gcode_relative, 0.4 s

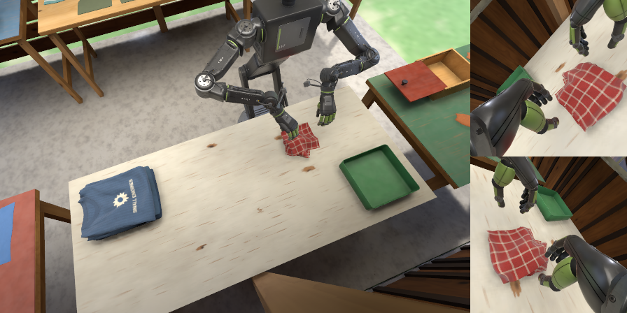R 455 -155 120, 4 3 -100, 81 58 5, 38, tips 15 20 124, 21 73 125, 4 73 126, -12 74 121, -28 75 109. L 446 28 115, 5 -2 -100, -95 31 -5, 38, tips 15 -20 125, 21 -73 126, 4 -73 125, -12 -73 122, -27 -76 109. Base. Camera 953 -585 1138, -42 12 -90, 36 93 -4

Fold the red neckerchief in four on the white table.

T1 G91 G1 X59.9 Y-12.3 Z10.2 A-1.0 B1.4 C4.5 S37.8
T2 G91 G1 X49.8 Y21.2 Z10.7 A0.5 B1.5 C4.2 S38.6
